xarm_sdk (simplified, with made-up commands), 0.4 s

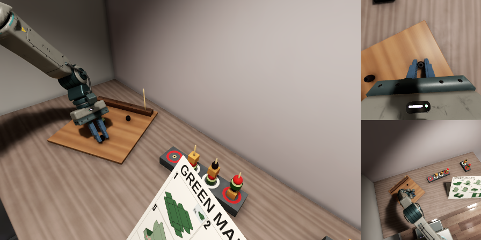R 591 73 31, 4 -50 -87, -100 -8 0, 18. Base. Camera 363 -480 547, 61 51 -61, 68 -72 8
arm.set_servo_cartesian([591.4, 73.5, 30.9, 179.9, -29.9, -85.4])
arm.set_gripper_position(140)
base.move(0.0, 0.0, 0.0)

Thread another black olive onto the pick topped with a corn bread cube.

arm.set_servo_cartesian([592.8, 69.7, 48.2, 179.9, -29.9, -85.4])
arm.set_gripper_position(112)
